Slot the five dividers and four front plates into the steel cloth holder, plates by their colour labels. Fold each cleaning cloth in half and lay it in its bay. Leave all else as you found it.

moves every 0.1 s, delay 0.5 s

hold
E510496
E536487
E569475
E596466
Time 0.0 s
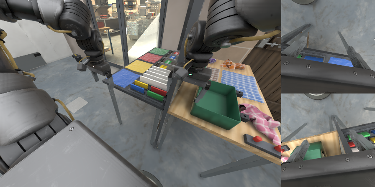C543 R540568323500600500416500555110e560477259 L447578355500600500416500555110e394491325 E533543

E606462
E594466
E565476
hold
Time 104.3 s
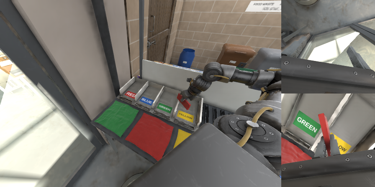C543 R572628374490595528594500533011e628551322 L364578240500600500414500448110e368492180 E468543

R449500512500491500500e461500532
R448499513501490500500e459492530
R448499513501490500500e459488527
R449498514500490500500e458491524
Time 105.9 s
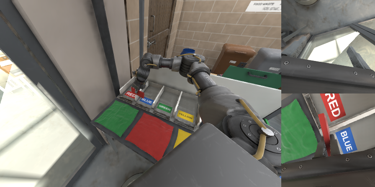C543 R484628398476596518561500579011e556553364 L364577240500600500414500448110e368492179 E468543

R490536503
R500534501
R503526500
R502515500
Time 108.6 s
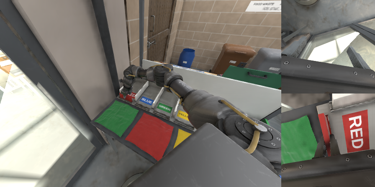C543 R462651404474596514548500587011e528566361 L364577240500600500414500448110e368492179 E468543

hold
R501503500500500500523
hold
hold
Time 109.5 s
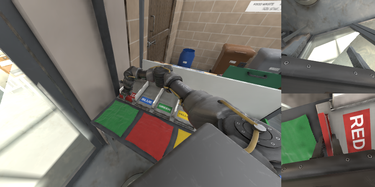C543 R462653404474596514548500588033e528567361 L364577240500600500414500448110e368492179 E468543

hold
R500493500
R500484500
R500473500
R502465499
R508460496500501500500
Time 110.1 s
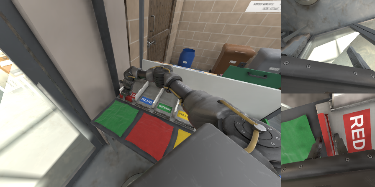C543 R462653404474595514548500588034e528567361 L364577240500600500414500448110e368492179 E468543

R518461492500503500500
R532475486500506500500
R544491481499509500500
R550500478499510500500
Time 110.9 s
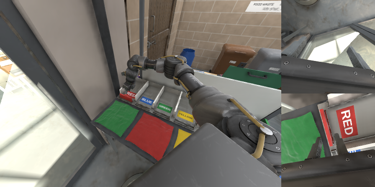C543 R474631398475595517556500583034e547556365 L364578240500600500414500448110e368492179 E468543

R550501478500510500500e544492488
R550501478500509499500e545491486
R549501477499509500500e544495483
R550502477499510500500
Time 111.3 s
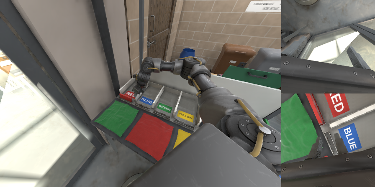C543 R495632389477595520567500575034e569557362 L364577240500600500414500448110e368492179 E468543

R550501477499510500500
R550500478500509500500
R549501478500509499500
R549501478499510499500
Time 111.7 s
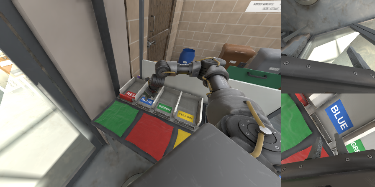C543 R516632379480595523577500564034e588555356 L364578240500600500414500448110e368492179 E468543

R548501478499510500500
R549501478499509500500
R549501478500509500500
R550501477500509500500
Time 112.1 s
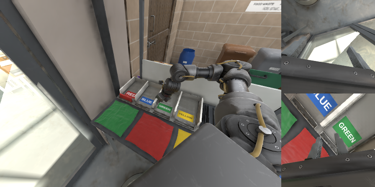C543 R537632369484595526585500553034e607555345 L364577240500600500414500448110e368492179 E468543

R549501477500510500500
R550501477500510499500
R546500479500509500500
R529500487
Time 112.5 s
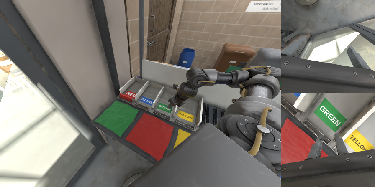C543 R558633360488595527592501540034e624553328 L364577240500600500414500448110e368492179 E468543

R510500496499502500500
hold
hold
hold
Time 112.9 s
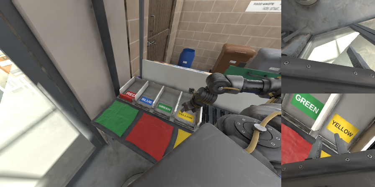C543 R579633350492595529596500527034e637550305 L364577240500600500414500448110e368492179 E468543

hold
hold
R500500499
hold
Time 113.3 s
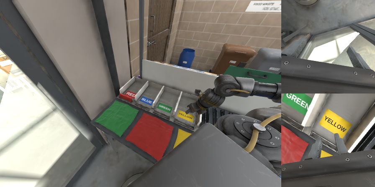C543 R582633349492596528597501525034e639549302 L364577240500600500414500448110e368492179 E468543

hold
hold
hold
R520500490500504500500e509500474
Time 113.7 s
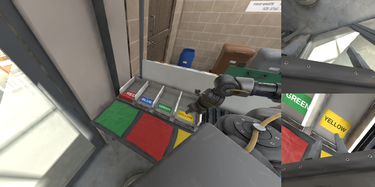C543 R581633349492596528597501525034e638549303 L364577240500600500414500448110e368492179 E468543

R541500481500508500500e515497449
R551501476501510500500e515496437
R550500476501509500500e510496438
R550500477500509500500e505497442
R550501477499510500500e501497446
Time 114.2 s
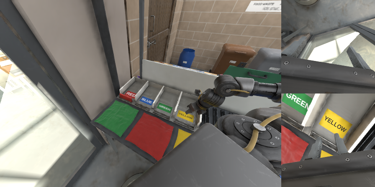C543 R582633349492596528597501525034e640549299 L364577240500600500414500448110e368492179 E468543

R550501478500510500500e498498450
R550500477500510500500e496498454
R550501477500510500500e494499460
R549501477500509500500e493499464 Le499501500
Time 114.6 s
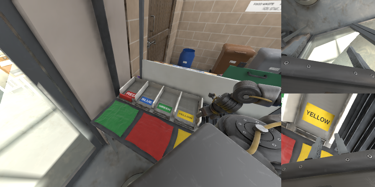C543 R603634339496595530599501511034e644548273 L364577240500600500414500448110e368492180 E468543

R548500478500509499500e493499470
R548501478500510499500 Le498497501
R549502477500510500500
R550500477500509500500
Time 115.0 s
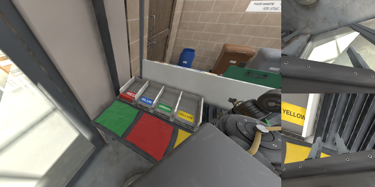C543 R624634329500596529600501497034e643547252 L364577240500600500414500448110e369492179 E468543

R550501477500510499500e495502486
R549500478500510499500
R549500477500510500500
R550500477500509500500
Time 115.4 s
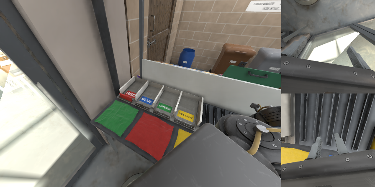C543 R645634319504596529598501483034e640546241 L364577240500600500414500448110e368491179 E468543

R549501477500509499500
R549503478500510499500
R544512480499509499500
R535522484499507500500
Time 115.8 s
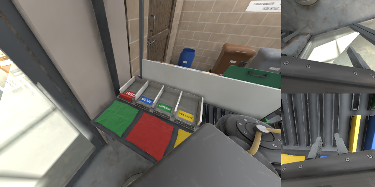C543 R666633310508596528595501469034e638545237 L364576240500600500414500448110e369491179 E468543

R520531491500504500500
R507535498e502529506
R500529500
R499520500
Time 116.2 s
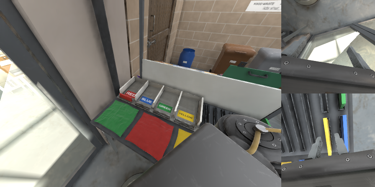C543 R687634300512595527590501456034e639546240 L364576240500600500414500448110e369491179 E468543

R499511500
hold
hold
hold
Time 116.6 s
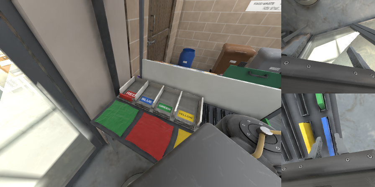C543 R694648296513596526588501452034e640557243 L364577240500600500414500448110e368492179 E468543

R500500500500500500466
hold
hold
hold
